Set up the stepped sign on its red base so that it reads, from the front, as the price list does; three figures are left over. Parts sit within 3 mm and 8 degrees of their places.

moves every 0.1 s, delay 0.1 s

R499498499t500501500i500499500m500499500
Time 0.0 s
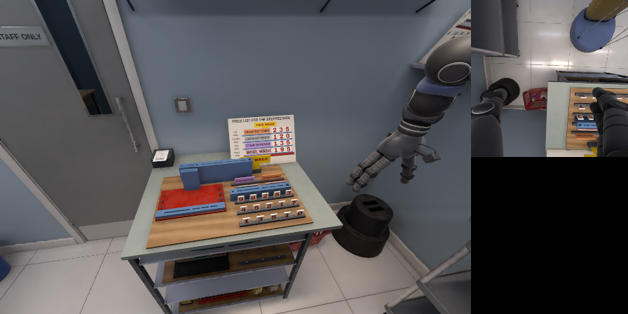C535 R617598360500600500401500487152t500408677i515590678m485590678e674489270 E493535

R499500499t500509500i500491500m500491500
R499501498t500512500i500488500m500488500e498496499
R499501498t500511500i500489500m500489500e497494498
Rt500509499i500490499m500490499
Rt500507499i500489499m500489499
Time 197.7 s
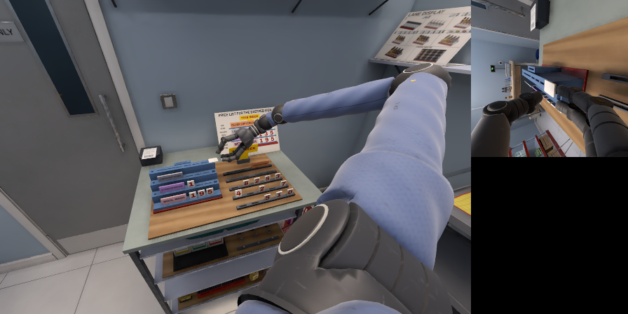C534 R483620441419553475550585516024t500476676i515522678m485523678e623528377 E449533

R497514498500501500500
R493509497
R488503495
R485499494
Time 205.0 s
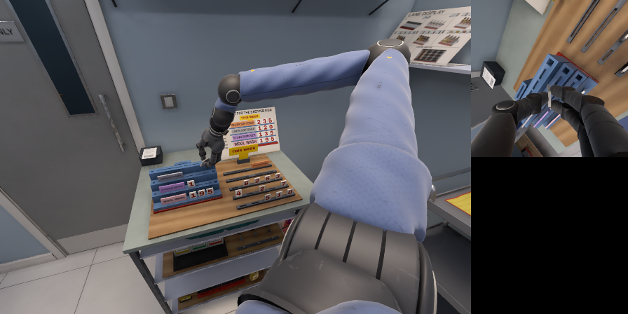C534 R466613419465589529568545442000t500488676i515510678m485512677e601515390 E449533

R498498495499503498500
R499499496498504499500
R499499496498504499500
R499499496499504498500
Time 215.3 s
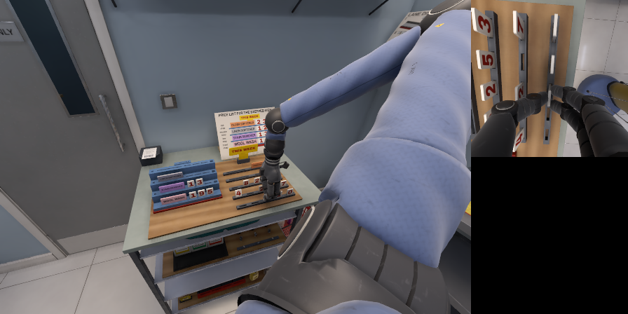C534 R536649401500600501530501405000t500488676i515511678m485510678e616495369 E449533

R500486499
R500485499
R501489499
hold
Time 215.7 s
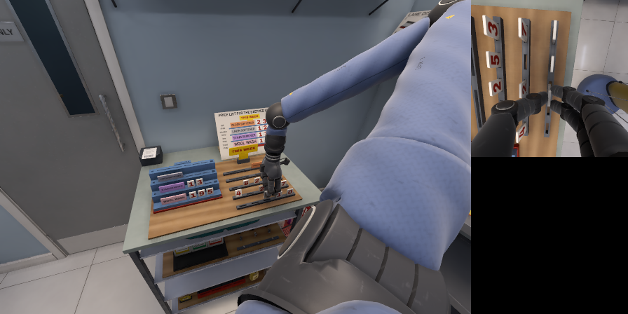C534 R536643401500600502531502405000t500488676i515510678m485510678e617492366 E449533

hold
hold
hold
R499492498
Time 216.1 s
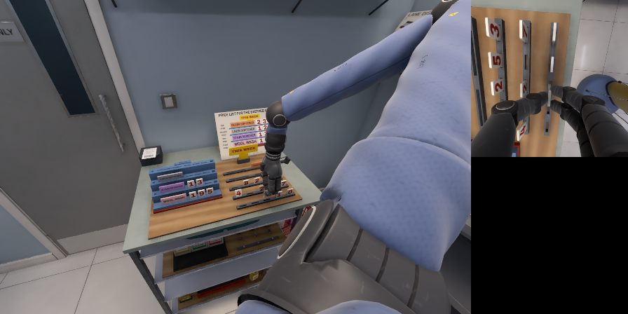C534 R536643402500600502531502405000t500488676i515510678m485510678e617491365 E449533

R497485498
R490477500
R479474501501501500500
R463478503502501501500
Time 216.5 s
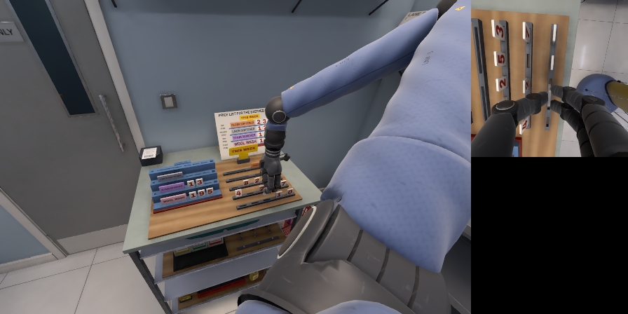C534 R534637402500600502531502405000t500488676i515510678m485510678e616488364 E449533

R451485504503500501500e480513527
R449490505503500501500e475514531
R452492504503500501500e476517530
R456491503503500501500e480521527
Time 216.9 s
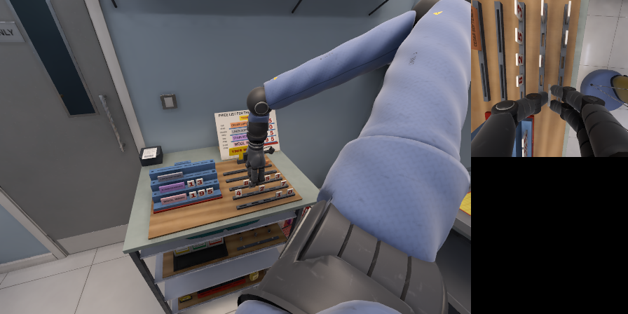C534 R516630404499600506530506405000t500488676i515510678m485510678e608492373 E449533

R460491503e478513523
R462491503502501502500e473501518
R462492503503501502500
R460492503503500502500
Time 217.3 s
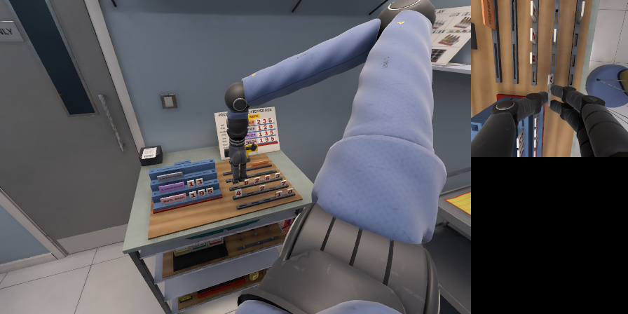C534 R498627406498600509529509405000t500488676i515510678m485510678e596494383 E449533

R459491504503500501500
R456491505503500502500
R454494506503500502500
R462504509
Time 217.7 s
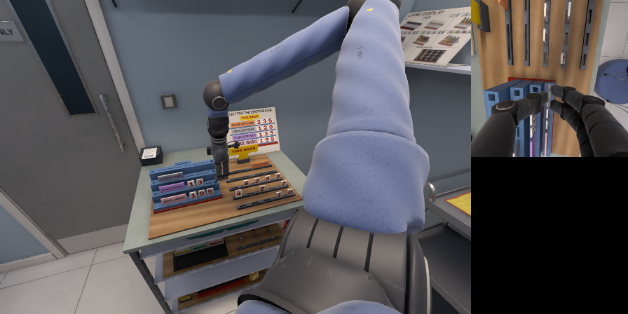C534 R480624408497599513529513405000t500488676i515510678m485510678e578487388 E449533

R473515511502500502500
R486518511
R496514508
R500508503
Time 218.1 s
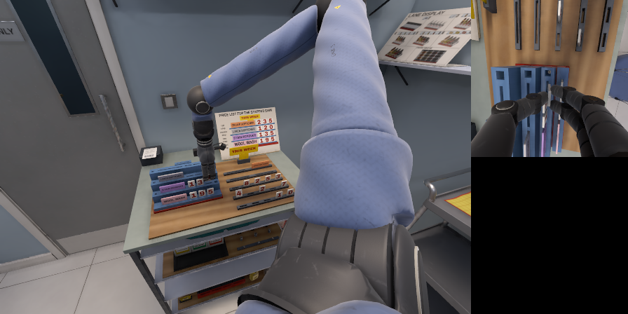C534 R468630413496599515528516405000t500488676i515510678m485510678e563486393 E449533

hold
R500499498
hold
hold
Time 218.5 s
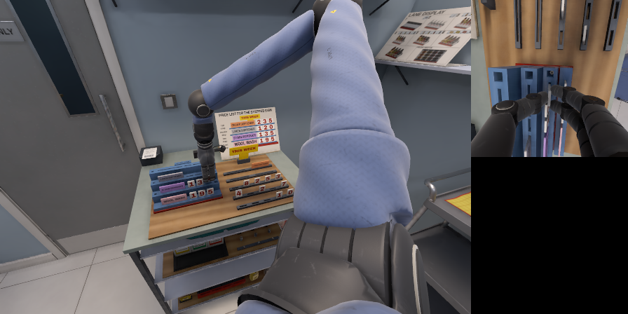C534 R467632414495599516528516405000t500488676i515510678m485510678e562488394 E449533

R501499499
R501500499
R500500499
R500501499499499499500
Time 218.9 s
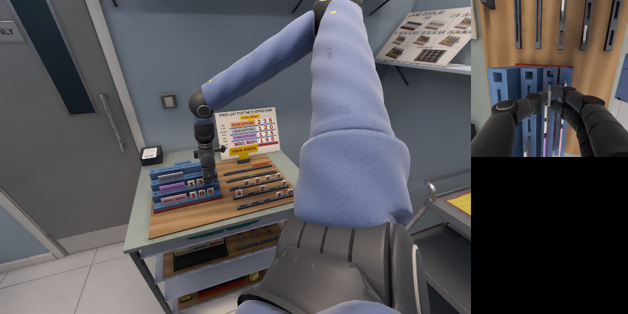C534 R467633414495599516528516405000t500488676i515510678m485510678e562488394 E449533

R500502500
R500503500
R500503499
R500502498
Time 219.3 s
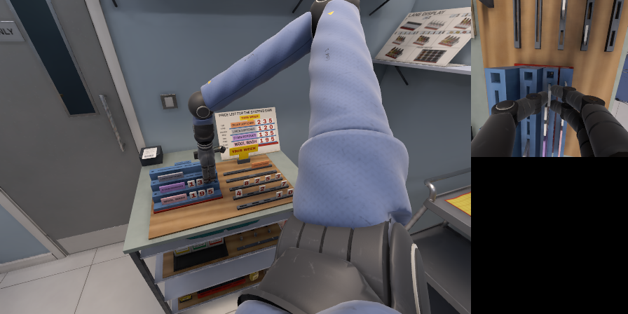C534 R467634414496599514529515406000t500488676i515510678m485510678e561488394 E449533

R500502498
R500502499
R500501499
hold
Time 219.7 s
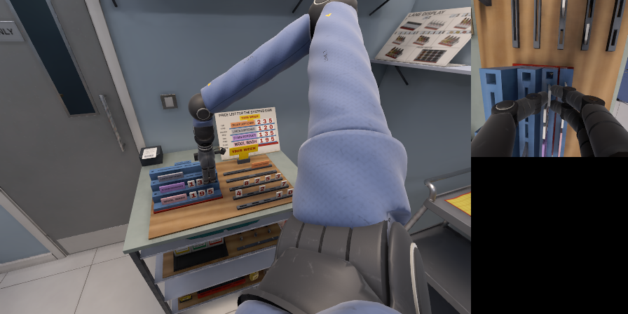C534 R467636414496599514529515406000t500488676i515510678m485510678e560489395 E449533

hold
R501498498t500509496i500493497m500494498
R501499497t500504499i500497499m500497499
Rt500499500i500501500m500501500
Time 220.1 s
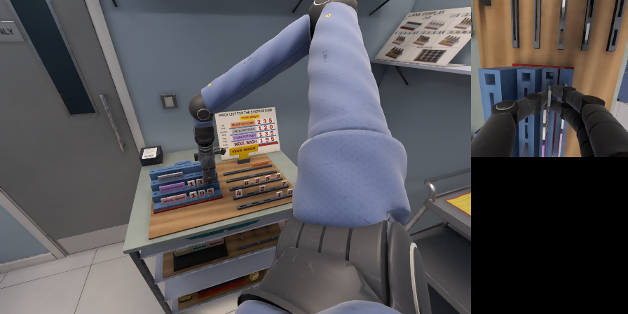C534 R467636414496599514529515406000t500488676i515510678m485511678e561489395 E449533

Rt500498500i500502500m500502500
Rt500497500i500503500m500503500
Rt500497500i500503500m500503500
hold
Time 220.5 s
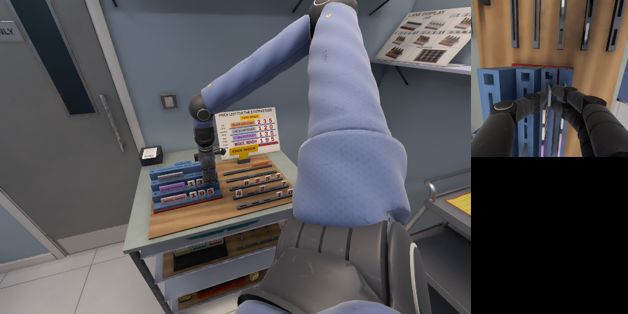C534 R467636414496599514529515406005t500485676i515513678m485513678e561489395 E449533

Rt500498500
Rt500498500
R500497499501500501500
R500494498506500502500t500498500
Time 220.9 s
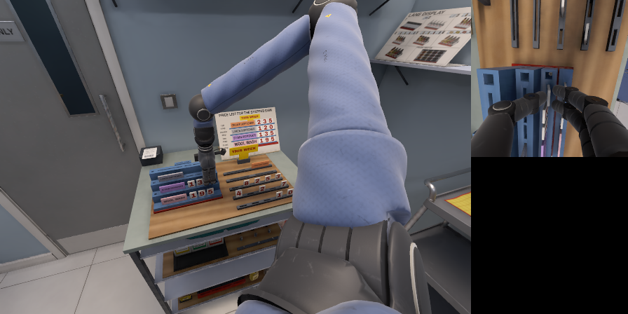C534 R467636414496599515529515406009t500484676i515515678m485515678e561489395 E449533

R500492498510500503500
R500492498511500503500
R500494500510500503500i500501500m500501500
R499496503507500502500
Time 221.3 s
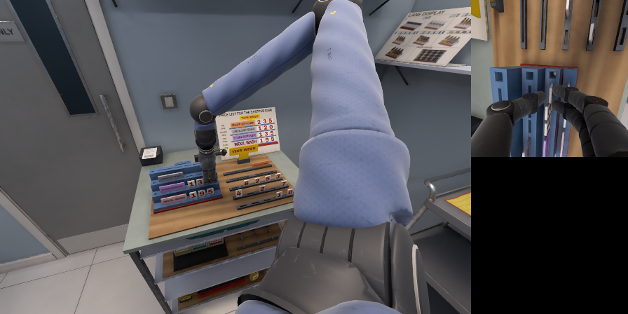C534 R467634414492596528528529409010t500482676i515515678m485515678e562488394 E449533

R498498504504500501500
Rt500500501i500501500m500501500
R500497500501500500500
R502491496
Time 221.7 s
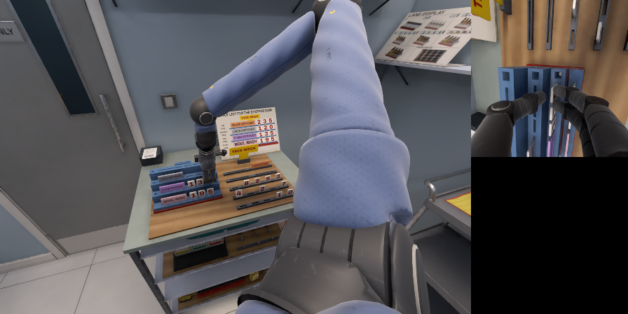C534 R466633416490594532528534410012t500482676i515516678m485516678e562488394 E449533

R505485493t500499500i500502500m500501500
R516483490499500500500
R529485489497500499500i500501500m500501500
R539493492496500498500
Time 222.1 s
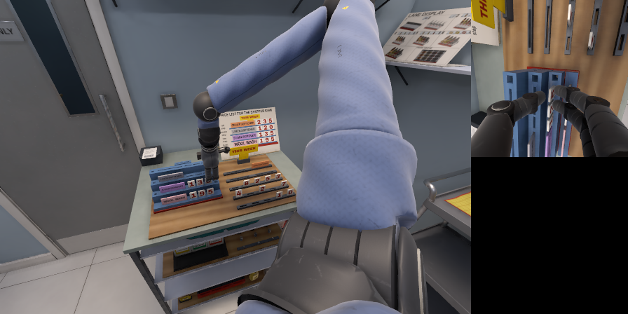C534 R472628414490594532528533410014t500481677i515518678m485517678e568486391 E449533

R542500494495500498500
R541504495495500498500e545518489
R541505495495500498500e532496481
R542504494495500497500e517474474
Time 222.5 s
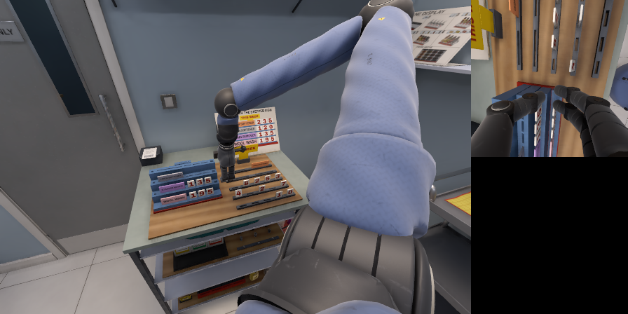C534 R489628411492596525529526408014t500481677i515518678m485517678e588492386 E449533

R544502494495500497500e507460469
R551503494495500498500e508462466
R558504495494501498500e521477468
R562506495493501498500e530492472
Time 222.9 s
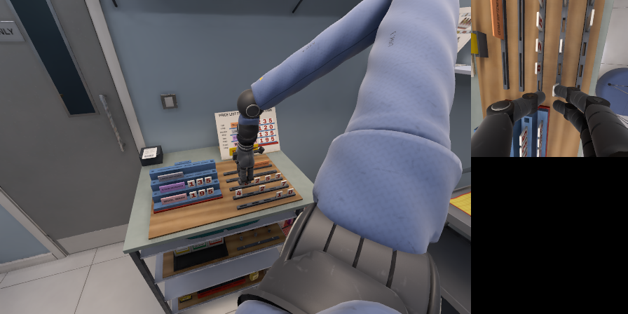C534 R510631409495598518530518406014t500481677i515518678m485517678e594478373 E449533

R563506495493500498500e528495474
R562506494493500497500
R559507493493500497500
R550511494495500497500
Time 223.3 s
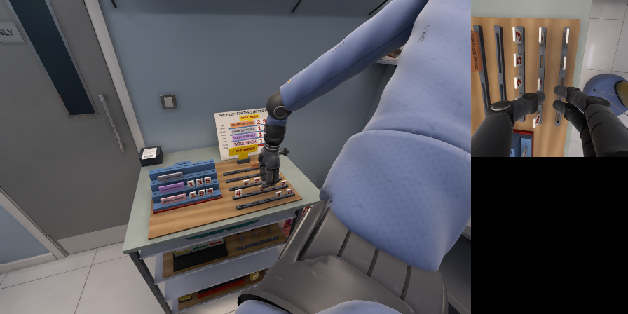C534 R536635407497600507530507405014t500481677i515518678m485517678e605473360 E449533

R539516496496500497500
R522518497
R508515499499500499500
R501508499
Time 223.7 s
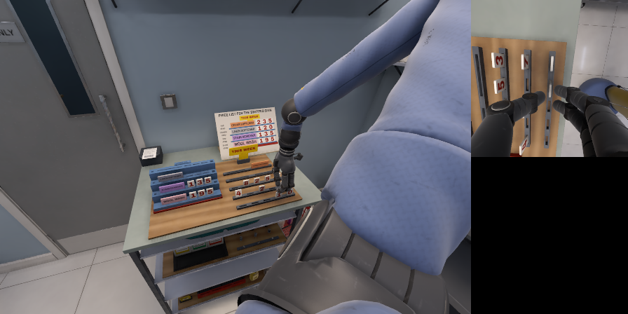C534 R551642406500600502530502405014t500481677i515518678m485517678e610474358 E449533

R500502498
hold
R500499498
hold
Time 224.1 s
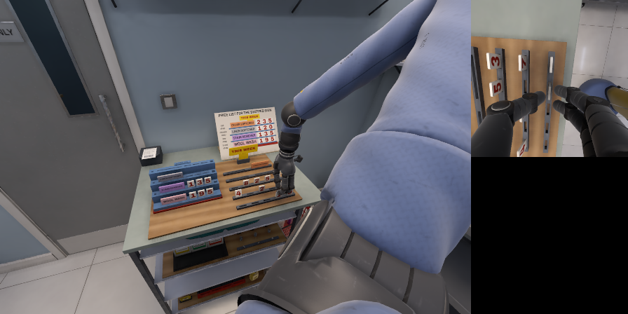C534 R551644406500600502530502405014t500481677i515518678m485517678e610476359 E449533

hold
hold
hold
R499504498
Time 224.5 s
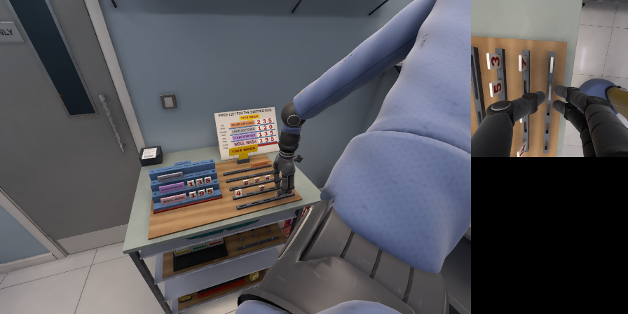C534 R551644406500600502530501405014t500481677i515518678m485517678e610476359 E449533

R499509498
R500511499
R500510499t500501500i500499500m500499500
R500506499t500504499i500497499m500497499
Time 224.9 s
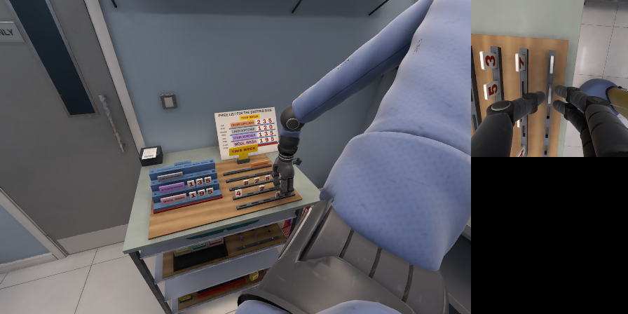C534 R551648406500600501530501405014t500481677i515518678m485517678e610479362 E449533

R500503498t500501500i500499500m500499500
Rt500504499i500496499m500496499
Rt500500501i500499500m500500501
Rt500503500i500497500m500497500
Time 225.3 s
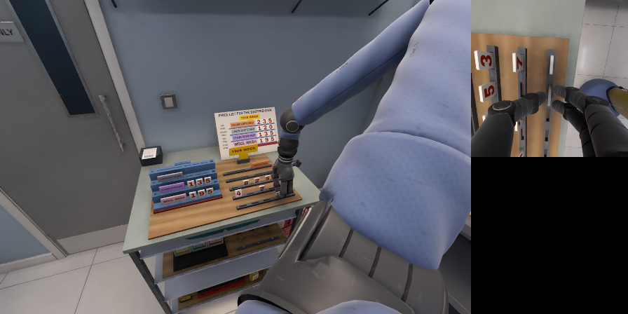C534 R551650406500600502530501405009t500484676i515515678m485515678e610481363 E449533

Rt500504500i500496500m500496500
Rt500505500m500495500
Rt500505500i500496500m500495500
Rt500501500i500499500m500499500
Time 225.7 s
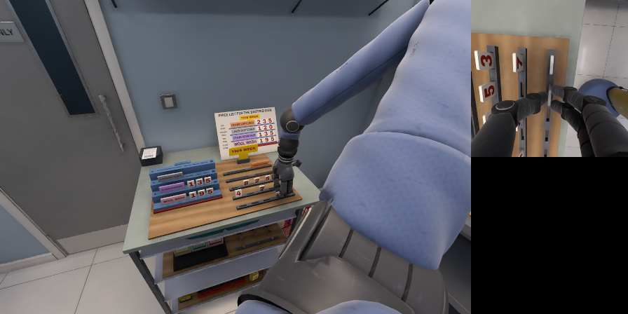C534 R551650406500600502530501405003t500487677i515512678m485512678e610481363 E449533

R500499499t500505497i500496498m500496498
Rt500509495i500493497m500493496
Rt500511494i500492496m500492496
Rt500511495i500492497m500491496
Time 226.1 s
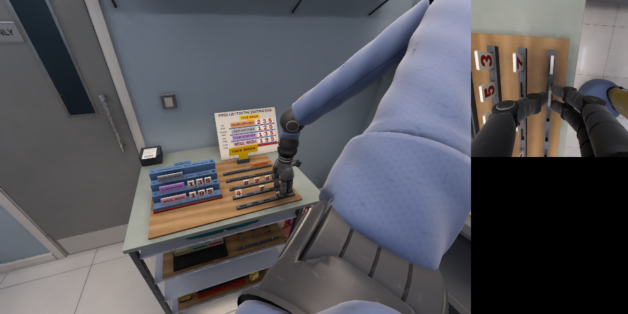C534 R551650406500600502530501405001t500488676i515511678m485511678e610481363 E449533

hold
hold
R500496499
R500493499
R500490498
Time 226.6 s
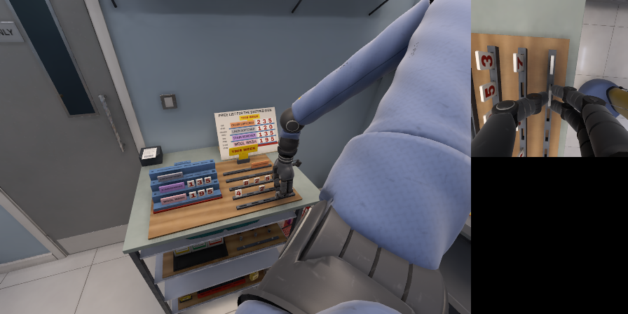C534 R551649406500600502530501405000t500488676i515511677m485511678e610481363 E449533

R499488498
R499485499
R500483499
R500482499
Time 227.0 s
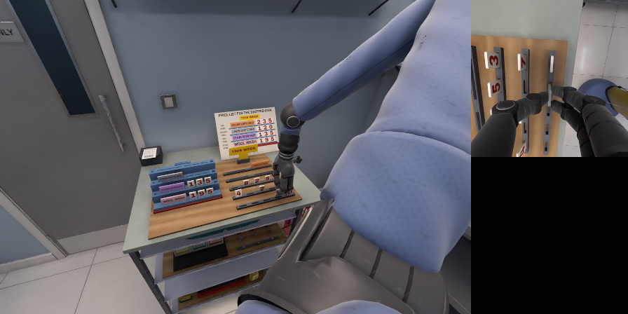C534 R550644406500600502530502405000t500488676i515511678m485511678e610477360 E449533

R497481499
R486476500e493489495
R472473500501500500500e489490500
R456477502502500500500e485497511
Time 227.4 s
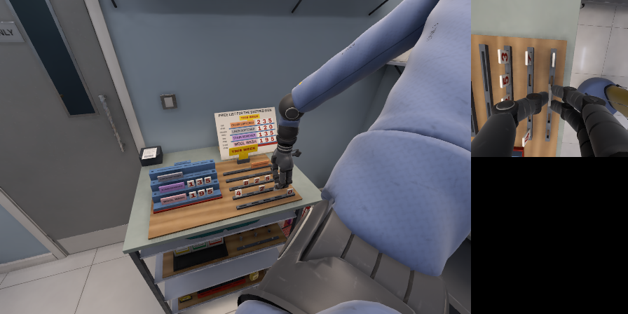C534 R546635406500600502530502405000t500488676i515511678m485511678e608472356 E449533

R445483503502500501500e481505522
R439488503502500501500e477508527
R439487503502500501500e473507528
R439487502502500501500e469505527
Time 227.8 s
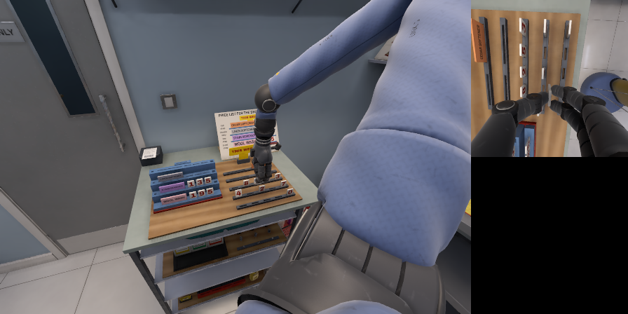C534 R523628408500600506530505405000t500488676i515511678m485511678e600471363 E449533

R438486502503500502500e464501524
R439486502503500502500e460498521
R439485502503500502500e457496518
R439486503e454495516
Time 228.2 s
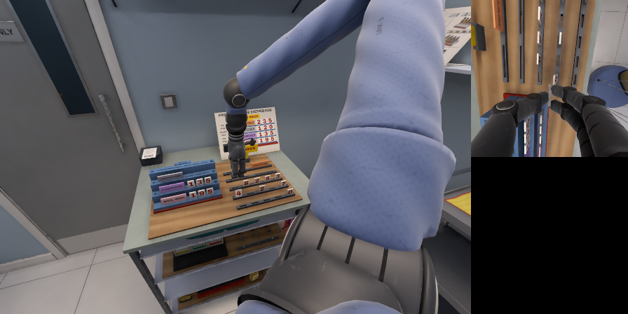C534 R496623409499600509530509405000t500488676i515511678m485511678e582470373 E449533

R439486503502500502500e455498515
R439486504503500502500e464508519
R440486503503500502500e469517523
R442487503502499502500e467517522
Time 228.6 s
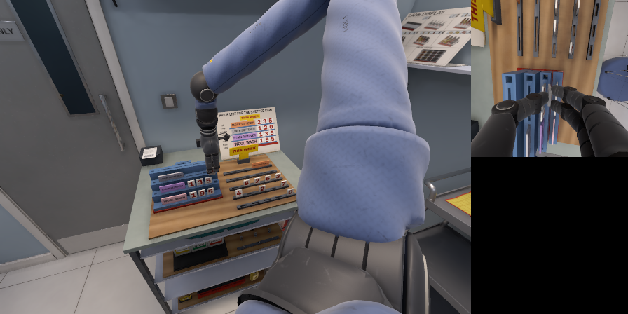C534 R469617411498599513529513405000t500488676i515511678m485511678e562468380 E449533

R445491504502499502500e467520522
R455503507502500502500e470521521
R470515510502500501500e473518516
R484518510e482514512
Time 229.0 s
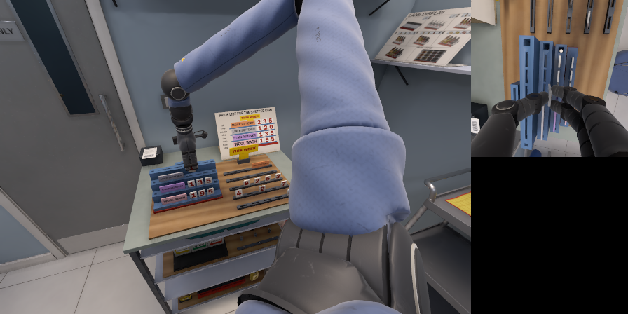C534 R448617414496599515530515406000t500488676i515511678m485511678e547475389 E449533

R495515507e492512509
R500508502e499508506
R501502499e501505503
R500499498e501503502
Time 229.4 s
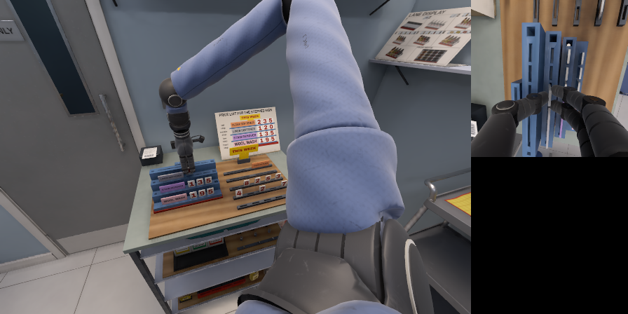C534 R445623417496599515530516406000t500488676i515511678m485511678e541479392 E449533

hold
R500499499
hold
hold
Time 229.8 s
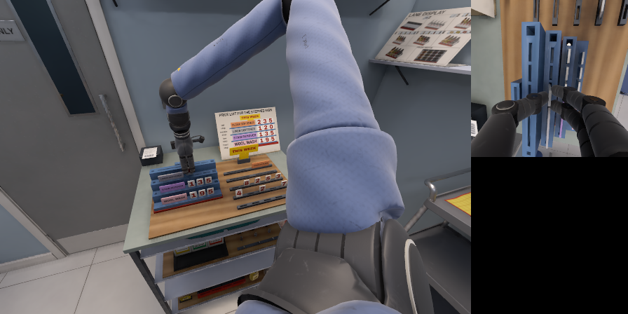C534 R445623417496599516530516406000t500488676i515511678m485511678e541479392 E449533

hold
R500499498
R500501499498500500500
R500503500497499500500
R501504500t500510496i500491496
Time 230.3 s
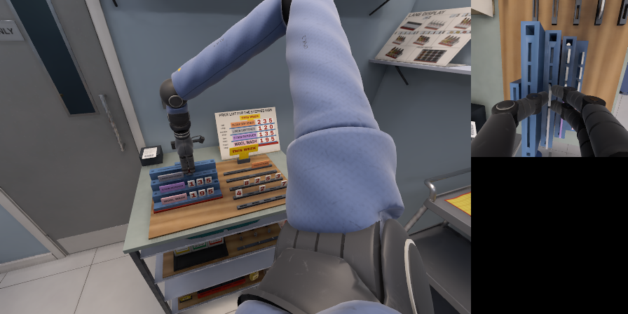C534 R445624417496599514530514406000t500488676i515511678m485511678e541479392 E449533

R500503499499500500500
R500503498
R500503499
R500502499501500500500
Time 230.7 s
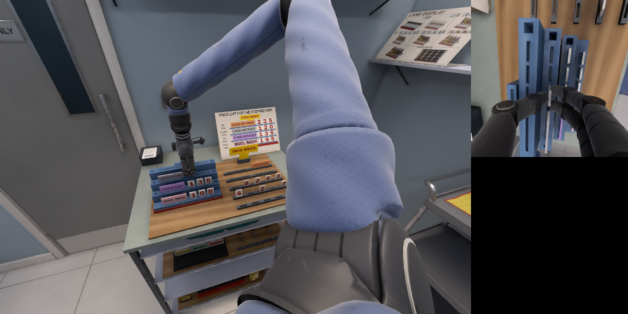C534 R445626417496599512530513406000t500488676i515511677m485511678e540481393 E449533

R500500499
R500499498
hold
hold
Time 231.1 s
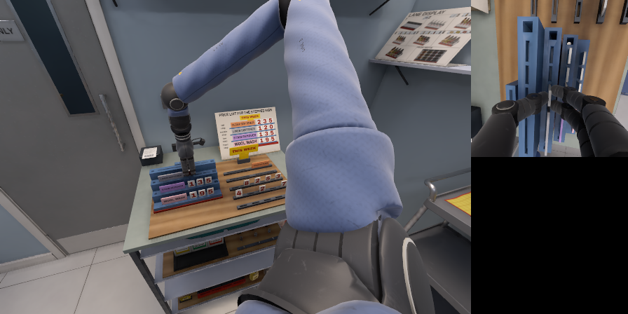C534 R445627417496599513530513406000t500488676i515511677m485511678e540481393 E449533

Rt500507497i500494498m500494498
R501498497t500503499i500498499m500498499
Rt500499500i500501500m500501500
Rt500498500i500502500m500502500
Rt500497500i500503500m500503500
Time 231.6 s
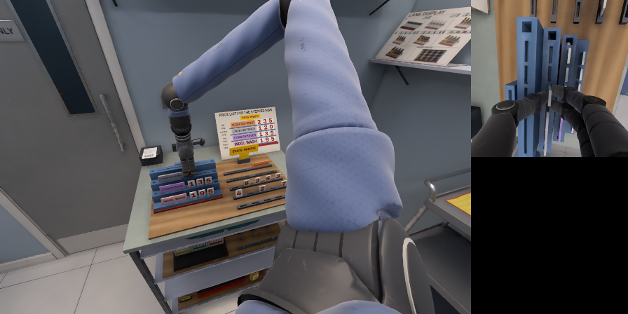C534 R445627417496599513530514406002t500488676i515512678m485512678e540481393 E449533

R500499499t500497500
hold
Rt500498500
hold
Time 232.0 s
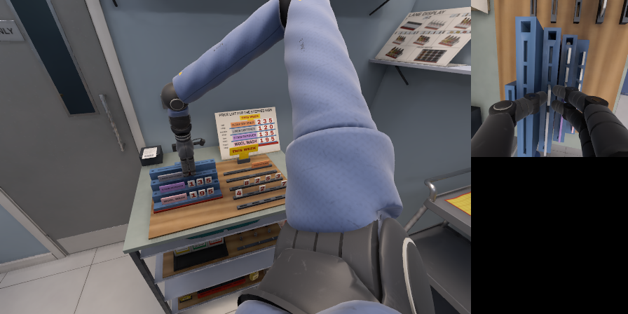C534 R445627417496599513530513406008t500485676i515515678m485515678e540481393 E449533

R500498498501500500500
R500495498505500502500
R500492498509501503500t500499500
R501492498511501504500
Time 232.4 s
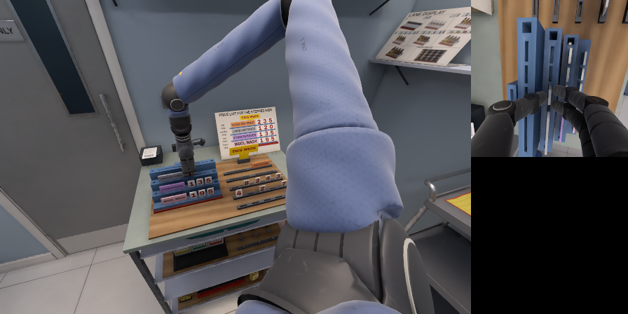C534 R445626417494598518530519406008t500484676i515515678m485515678e541480393 E449533

R500493500511500503500
R499496502508500502500i500501500m500501500e503504503
R498498503506500502500t500499500e505511507
R499499502e507513508
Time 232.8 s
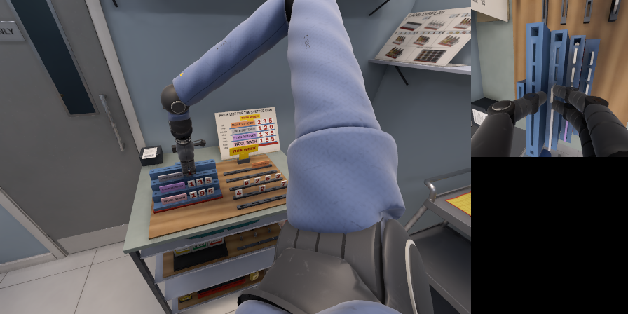C534 R445624419490595531528532410010t500483676i515515678m485515678e542479392 E449533

R500497500i500501500m500501500e507512507
R501491496e508506503
R505486493t500498500i500502500m500502500
R516484494499500499500
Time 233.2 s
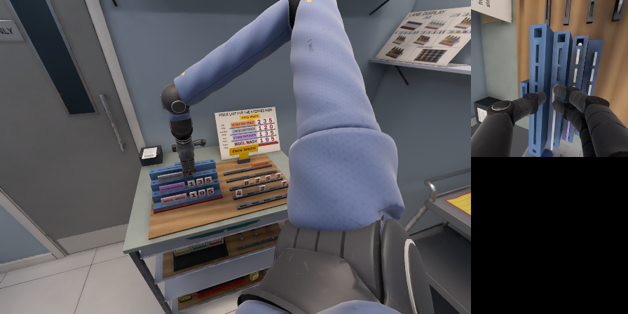C534 R445622418489594532528534410011t500482676i515516678m485516678e545482393 E449533

R529488497497500499500
R544498503495500498500
R555509508494500498500
R559513510494500498500
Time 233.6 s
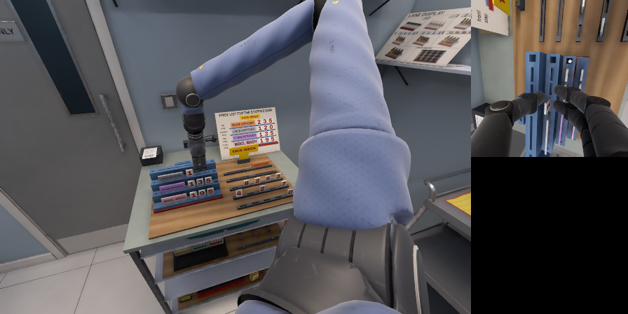C534 R460620419491596527529529409015t500481676i515518678m485518678e560484392 E449533

R560513509493500497500
R555512508494501497500e553535497
R551511508495501497500e547534495
R549510508495500496500e541532494
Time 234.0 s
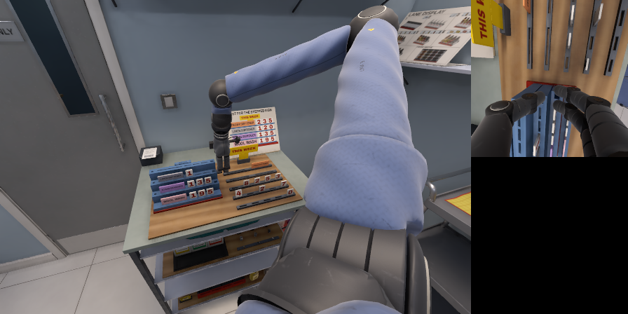C534 R484626423493598518529519406015t500481676i515518678m485518678e586498391 E449533

R547510507495500496500e531513489
R546510507495501497500e516484483
R551509509495501497500e511471479
R557510510494500497500e517484481
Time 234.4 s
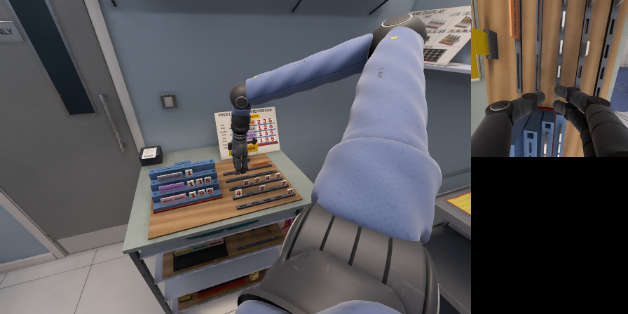C534 R505631426497599510530510405015t500481676i515518678m485518678e600503385 E449533

R554516509494500497500
R545521507496500498500
R527521504498500498500
R511516501
